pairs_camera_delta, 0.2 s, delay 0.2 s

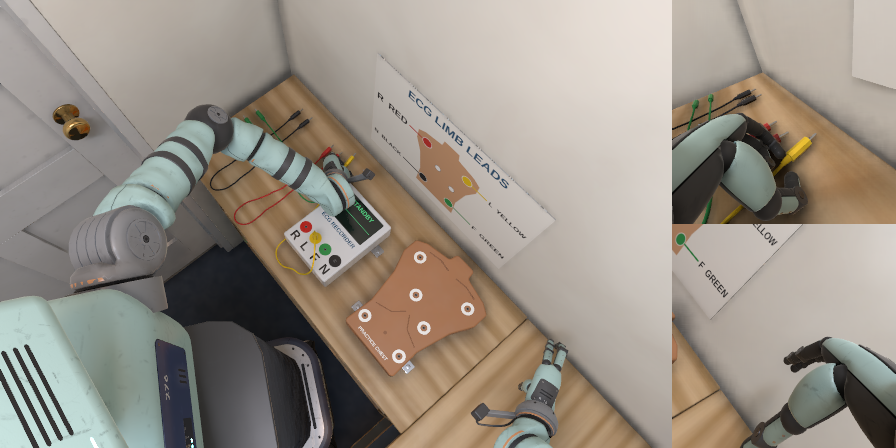R 374 264 863, 28 -2 96, 51 -84 -16, 81, tips 13 -10 103, 18 89 104, 3 90 105. L 26 -138 1173, 43 3 90, 57 77 -30, 10, tips 14 -23 91, 15 -56 91, 5 -37 62. Base. Camera 1056, -3 -34 -94

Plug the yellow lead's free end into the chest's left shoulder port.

R: position x=+0 y=+0 z=+0 | L: position x=+2 y=+1 z=+6 rotation rx=+0.2 ry=+0.0 rz=+0.1 grip=+1 thumb thumb_x=+0 thumb_y=+0 thumb_z=+0 index index_x=+0 index_y=+0 index_z=-1 middle middle_x=+0 middle_y=+0 middle_z=+0 | base forward=+0 left=+0 turn_left=+0.0
